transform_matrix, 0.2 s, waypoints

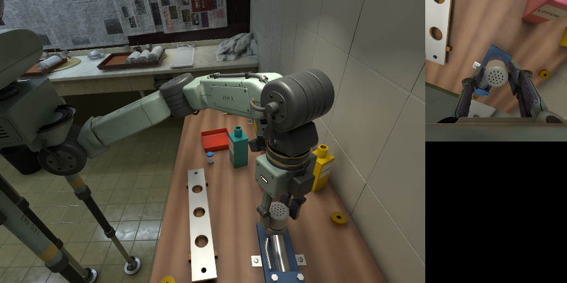R 714 -316 94, 0 0 -100, 95 32 0, 51. Camera 570 -562 482, 10 79 -60, 98 -18 -8
matrix: -0.319 0.948 -0.004 0.714 0.948 0.319 -0.003 -0.316 -0.001 -0.005 -1.000 0.094; gripper: 0.051

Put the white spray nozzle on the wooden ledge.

matrix: 0.146 0.989 -0.005 0.714 0.989 -0.146 -0.001 -0.316 -0.001 -0.005 -1.000 0.094
